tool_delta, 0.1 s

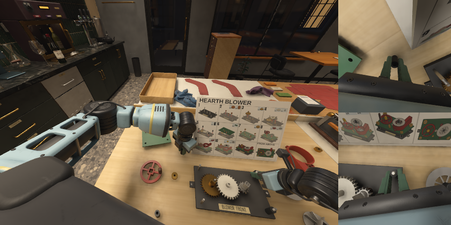R 376 518 193, -8 88 47, 99 0 17, 17. L 69 535 316, 0 100 0, 63 0 -78, 17. Base. Camera 561, 0 65 76, 100 0 0

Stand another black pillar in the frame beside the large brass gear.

R498500503500500500483 L500500500500500500483 B500500500
